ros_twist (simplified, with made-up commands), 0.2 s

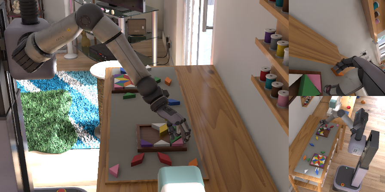R 575 -379 65, 14 -15 -98, 71 -68 20, 41, tips 12 12 105, 20 66 105, 6 66 105, -8 34 55. Base. Camera 407 -1634 839, 4 90 -44, 100 -5 -1

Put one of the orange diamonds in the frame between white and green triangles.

twist: {linear: {x: 0.045, y: -0.105, z: -0.001}, angular: {x: 0.16, y: 0.16, z: -0.05}}
gripper: {position: 0.042}
thumb: {thumb_x: 0.000, thumb_y: 0.000, thumb_z: 0.000}
index: {index_x: 0.000, index_y: 0.000, index_z: 0.000}
middle: {middle_x: 0.000, middle_y: 0.000, middle_z: 0.000}
ring: {ring_x: 0.000, ring_y: 0.000, ring_z: 0.000}
cmd_vel: {linear: {x: 0.000, y: 0.000}, angular: {z: 0.00}}
